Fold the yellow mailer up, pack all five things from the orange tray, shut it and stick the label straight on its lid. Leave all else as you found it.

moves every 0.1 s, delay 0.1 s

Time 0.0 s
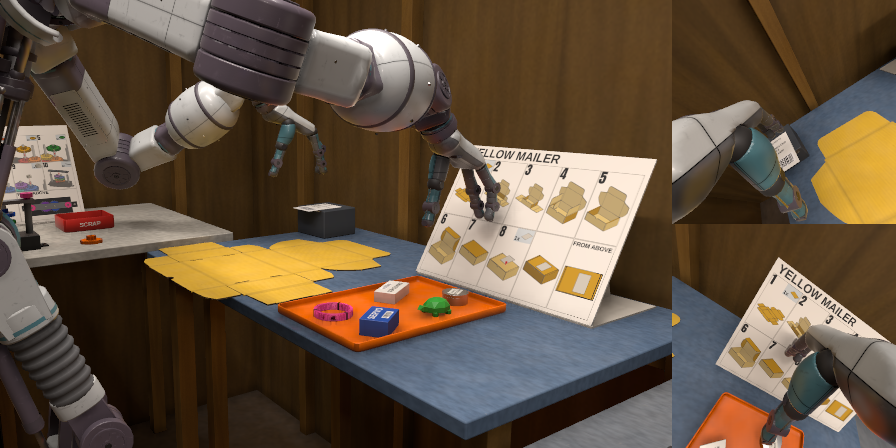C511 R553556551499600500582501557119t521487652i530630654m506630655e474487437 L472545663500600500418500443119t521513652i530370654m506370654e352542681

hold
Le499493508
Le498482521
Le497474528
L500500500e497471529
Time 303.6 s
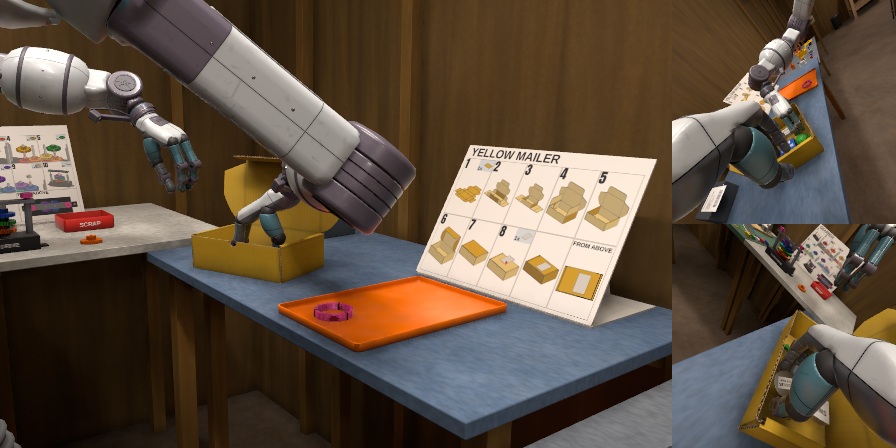C511 R457587581503600503415501553053t522520653i530593654m506593655e505527460 L406549615521598500417518552020t521462653i530422654m506422654e271478599

hold
hold
hold
R499483500
R499466499
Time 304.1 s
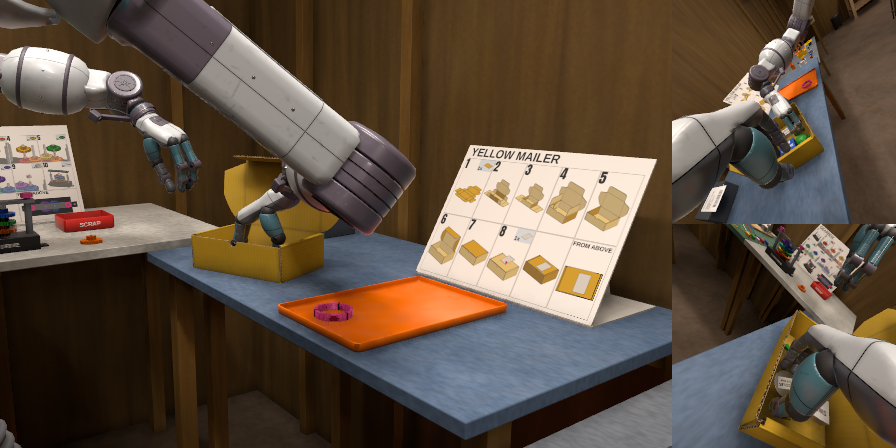C511 R457586581503600503415501553054t522520653i530595654m506595655e505527460 L406549615521598500417518552020t521462653i530422654m506422654e271478599

R500454498
R501454494e514481499
R514462488
R529474481499501500500t500499500i500502500m500502500
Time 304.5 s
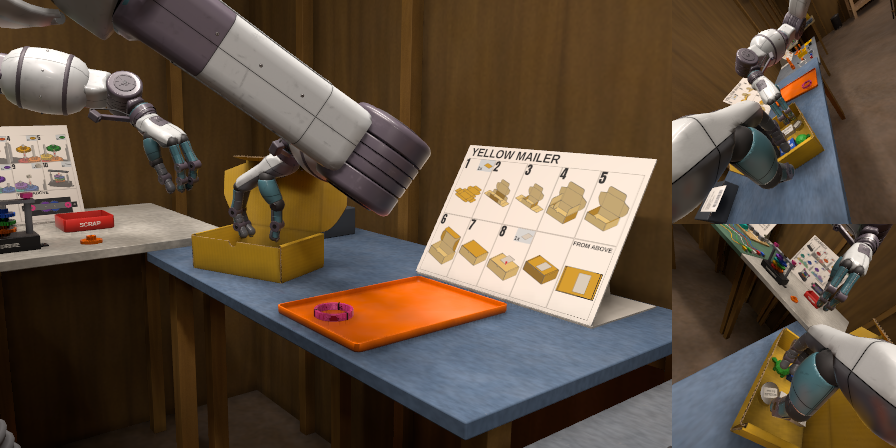C511 R457567580503600504415501553054t522521653i530595654m506595655e509521460 L406549615521598500417518552020t521462653i530422654m506422654e271478599

R539485475499503501500t500495500i500505500m500505500
R542490473500505501500t500492500i500508500m500508500
R538493468500506500500t500489500i500510500m500510500
R532495463500507500500t500489500i500511500m500511500
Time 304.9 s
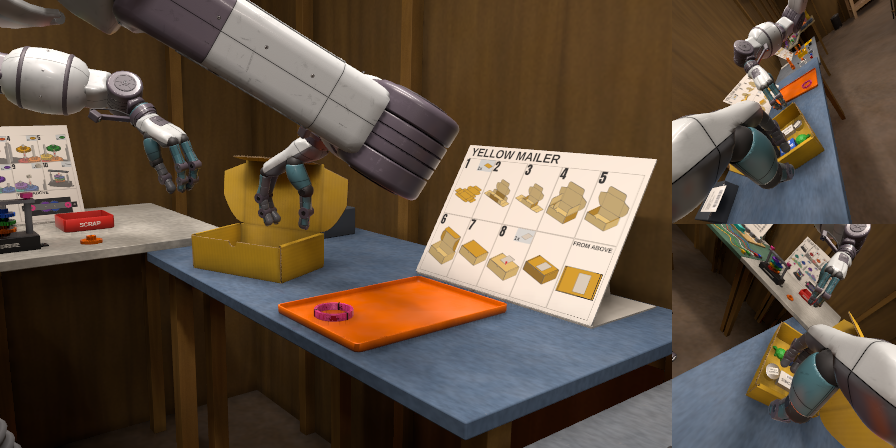C511 R475560567503600503419501559069t521513653i530603655m505603655e517512443 L407549615521598500417518552020t521462653i530422654m506422654e271478599

R527495459500507500500t500492500
R523497456500506500500
R522498454500506500500e508473448
R522498454500506500500
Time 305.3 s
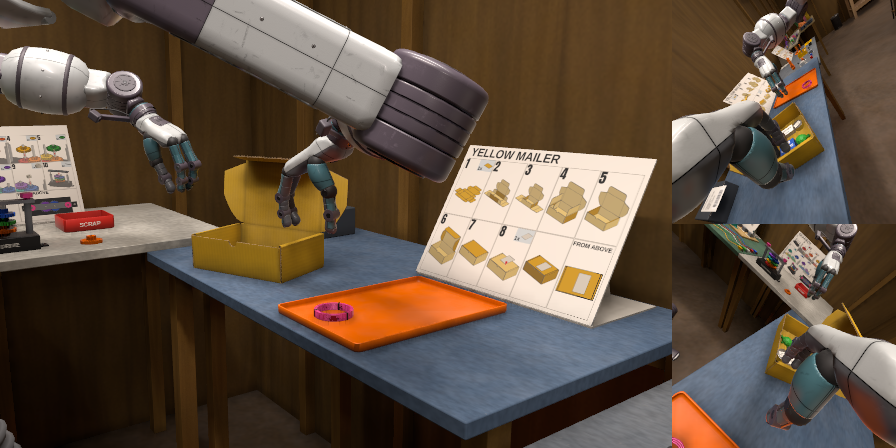C511 R485559551503600503424500565084t521506653i530610655m505611655e520506427 L406549615521598500417518552020t521462653i530422654m506422654e271478599

R522498454500506500500
R522497455500506500500
R522498454499506500500
R521500455499506500500
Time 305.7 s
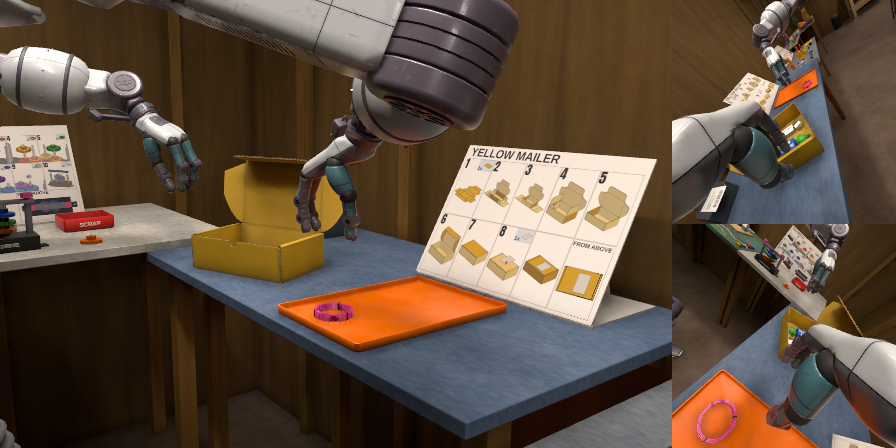C511 R496557528504600503432501573085t521506653i530610655m505611655e522487399 L406549615521598500417518552020t521462653i530422654m506422654e271478599

R518507461500506500500
R515513470500505500500
R508511483500503500500
R503504495
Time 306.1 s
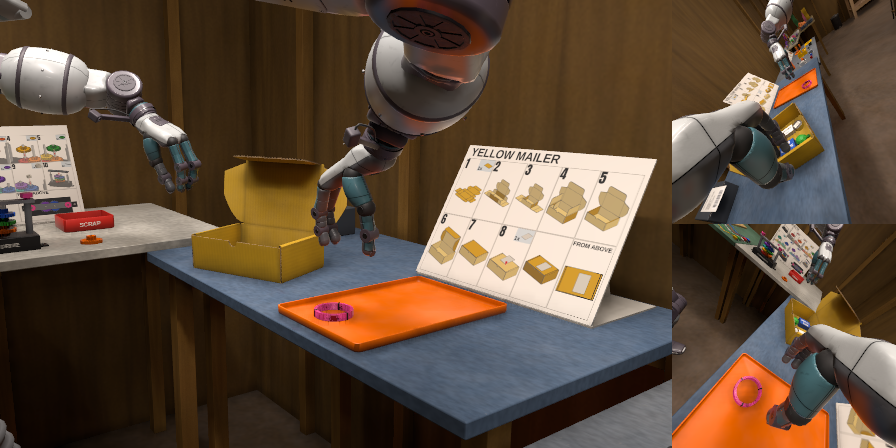C511 R502561516505600503437501578085t521506653i530610655m505611655e521475389 L406549615521598500417518552020t521462653i530422654m506422654e271478599

hold
hold
hold
hold
R494514496499500501500
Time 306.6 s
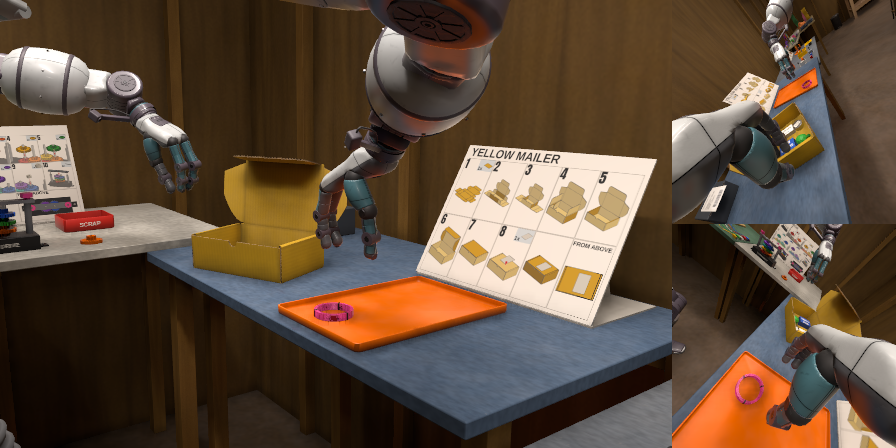C511 R502561515505600503437501578085t521506653i530610655m505611655e520474388 L406549615521598500417518552020t521462653i530422654m506422654e271478599

R489527493498500502500
R487533492498500502500
R488532493498500502500
R491534495
